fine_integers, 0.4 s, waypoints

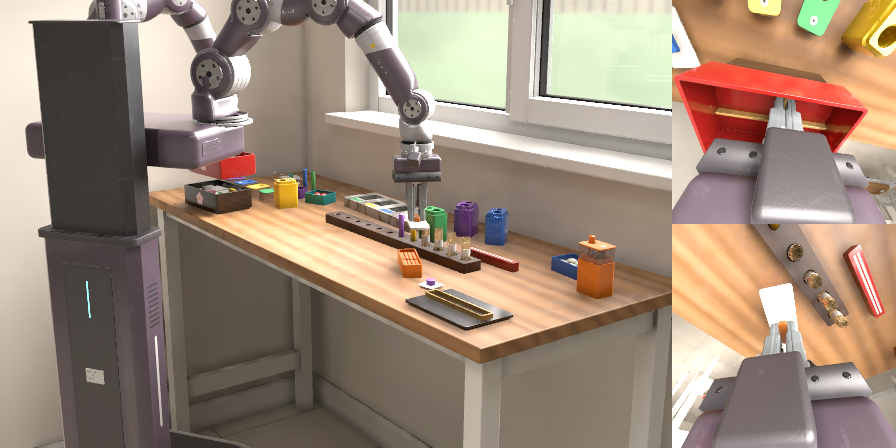R 81 -627 932, 0 -1 -100, 41 -91 1, 11. L 445 18 934, 0 0 -100, -48 -88 0, 4. Base. Camera -1620 -1144 1371, 90 37 -25, 38 -93 -1
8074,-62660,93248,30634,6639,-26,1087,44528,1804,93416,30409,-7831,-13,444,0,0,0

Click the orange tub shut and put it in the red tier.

8052,-62504,93311,30636,6638,-23,0,44591,2016,93438,30407,-7830,-22,0,-1,-5,0
